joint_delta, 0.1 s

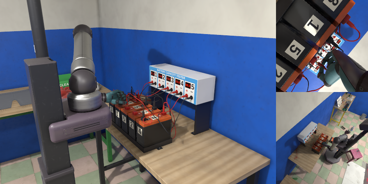R joints -68 59 2 123 -97 85 90, 375 184 1036, 63 -78 -7, 77 63 -9, 0, tips 19 37 105, 19 56 107, 7 45 63, -10 43 56, -22 42 51. Torso joints 830. Base. Camera -216 -892 1502, 49 81 -32, 85 -53 -2

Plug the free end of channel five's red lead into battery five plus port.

R493537495485501515538500t503520489i506479482m500500500r500500500l501499501 B500500500
